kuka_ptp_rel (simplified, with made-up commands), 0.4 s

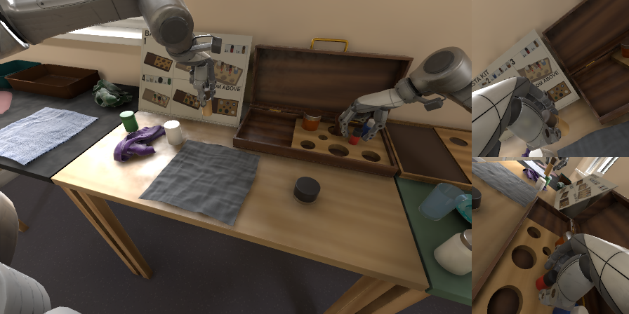R joints 73 46 -53 55 -72 76 121, 740 -165 58, 2 0 -100, 22 98 1, 37, tips 14 24 134, 26 77 135, 6 77 135, -11 43 71. L joints 93 77 -71 103 -102 76 -125, 629 263 165, 0 0 -100, -99 -10 0, 20, tips 15 -31 134, 26 -67 136, 7 -66 135, -11 -46 60. Torso joints 525. Base. Head 17 41. Camera 136 25 431, 71 22 -66, 29 -96 0

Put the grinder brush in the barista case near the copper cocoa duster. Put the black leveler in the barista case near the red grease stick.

R: PTP_REL {A1 1.92, A2 0.45, A3 0.10, A4 -0.19, A5 0.48, A6 1.53, A7 1.02}
R: GRIP(36.6)
L: GRIP(5.2)
